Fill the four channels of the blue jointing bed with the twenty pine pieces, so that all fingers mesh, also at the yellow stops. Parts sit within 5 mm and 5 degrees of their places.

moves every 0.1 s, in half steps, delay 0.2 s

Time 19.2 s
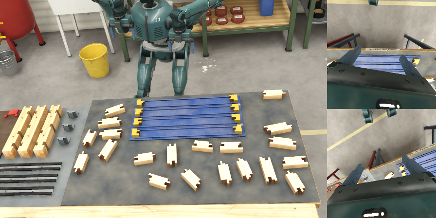C543 R416762685499600501596501472110e378721748 L494776658500600500596500473110e544733713

hold
R500496500 L500496500
R500484500e500484500 L500484500e500484500
R500468500e500466500 L500468500e500468500
R500456500e500458500 L500456500e500458500
R500448500e502458499 L500450500e498456501
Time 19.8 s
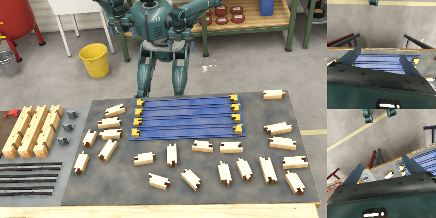C543 R416759685499600501596501472110e378719748 L494773658500600500596500473110e544732713

R500450500e502458499 L500450500e496456501
R500458500e500458500 L500456500e498458501
R500460500e500458500 L500460500e500458500
R500460500e500460500 L500462500e500460500
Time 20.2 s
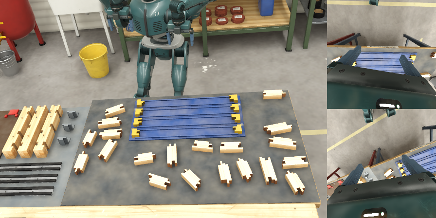C543 R416748685499600501596501472110e378710748 L494763658500600500596500473110e543723713

R500462500e500460500 L500462500e500462500
R500462500e500460500 L500460500e500460500
R500464500e498460501 L500464500e502460499
R500474500e496460501 L500474500e504464499
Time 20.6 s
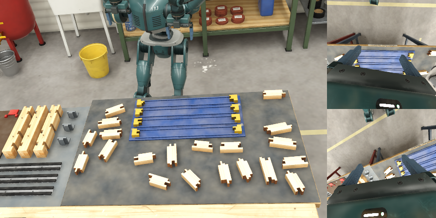C543 R416740685499600501596501472110e378701748 L494754658500600500596500473110e543714713

R500488500e496476501 L500488500e504480499
hold
hold
hold
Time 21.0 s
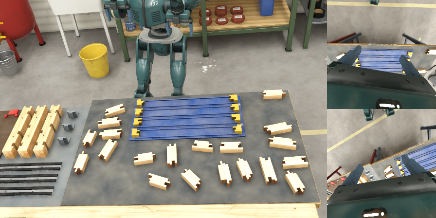C543 R416735685499600501596501472110e378694748 L494749658500600500596500473110e544706713

hold
B502501500
B507503502
B515507504
B524511507
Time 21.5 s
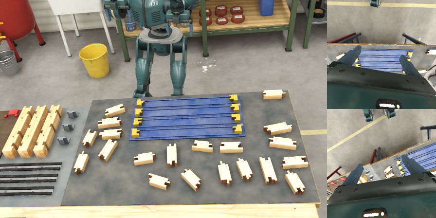C543 R416735685499600501596501472110e378694748 L494749658500600500596500473110e544707712

B532515509
B539518511
B545521513
B551523514
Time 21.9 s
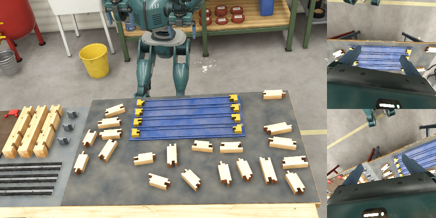C543 R419735674499600500596501474110e380694736 L497749649500600500597500475110e547707704

B555525515
B559527517
B561529518
B562529518
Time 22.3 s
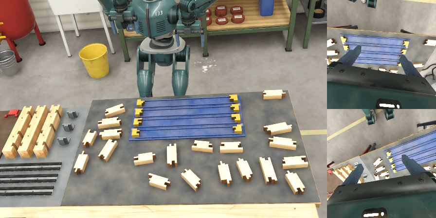C543 R427735648499600500597501478110e386694709 L507749627500600500598500479110e554707684

B562529517
B560528517
B558527516
B555526516
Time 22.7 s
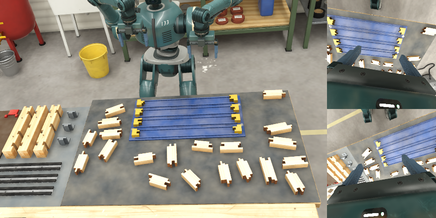C543 R440735617499600501599501483110e395694676 L520749600500600500599500484110e564707660

B550523514
B545521513
B538518511
B531514509
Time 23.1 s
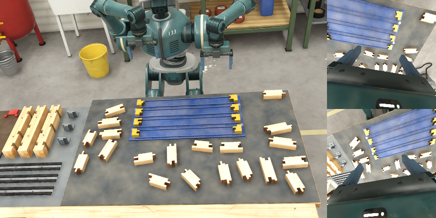C543 R452735590499600501599501488110e404694647 L533749577500600500599500489110e574707639

B524510507
B516507504
hold
hold
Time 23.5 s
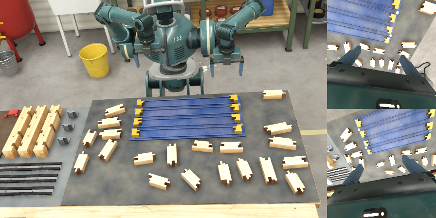C543 R460735575499600501600501491110e410694630 L541749564500600500600500492110e580707627

hold
hold
hold
hold
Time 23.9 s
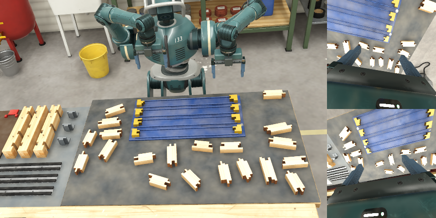C543 R460735574499600500600501491110e411694628 L542749563500600500600500492110e581707626

hold
hold
L502500499
L510496497498496501500
L520492496496490501500
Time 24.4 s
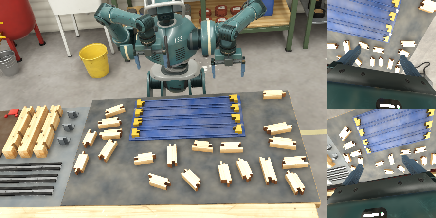C543 R460735573499600500600501491110e411694628 L542749562500600500600500492110e581707625

L532488497495486504500
L545484496491482505500e520504526
L557482496490478507500e524504533
L568480497488472508500e529510537
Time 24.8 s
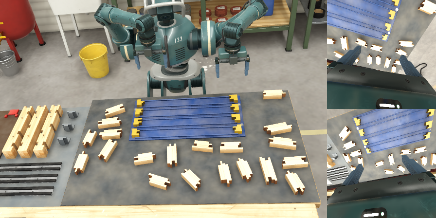C543 R460735573499600501600501491110e411694628 L547747562498600497600502500110e583707627

L579482499488468510500e532516541
L587484500487464512500e535520544
L595486504487462514500e538526545
L602492509486460516500e540534547
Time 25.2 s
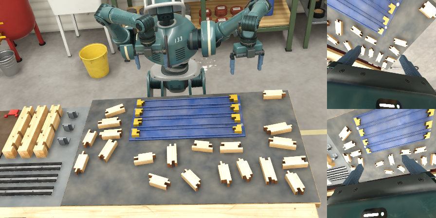C543 R460735573499600501600501491110e411694628 L563743561493599487597510521110e589710635

L605502510486458518500e540542547
L605512512488458522500e539548543
L602524515491458526500e539556541
L597536512491458527500e538566533
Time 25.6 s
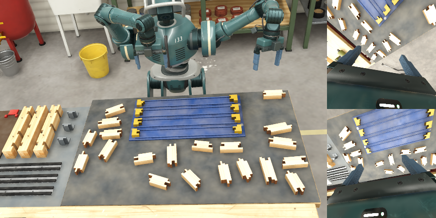C543 R460735573499600501600501491110e411694628 L585743563486595473584526548110e598717646

L590548508493458527500e534570526
L580560502496462528500e530574517
L565572494498466530500e524576506
L553590489504470530500e520578490
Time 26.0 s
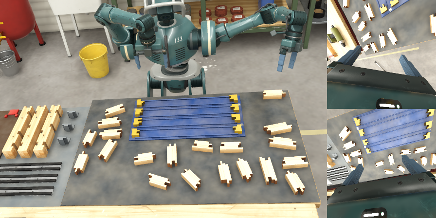C543 R460735573499600501600501491110e411694628 L606752565476589462557545569110e606731653

L548608486511474526500e514578482
L535618486518478520500e509572473
L517622481521482517500e502566462
L501618473522488512500e498562455
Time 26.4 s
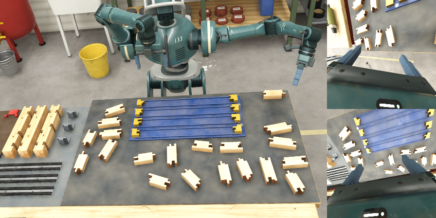C543 R460735573499600501600501491110e411694628 L618773563466585460530551581110e611749652

Re498498501 L487610468523492508500e491554446
L475596461522496504500e487542439
L465582458521500500500e482530436
L461568457522502496500e477522432
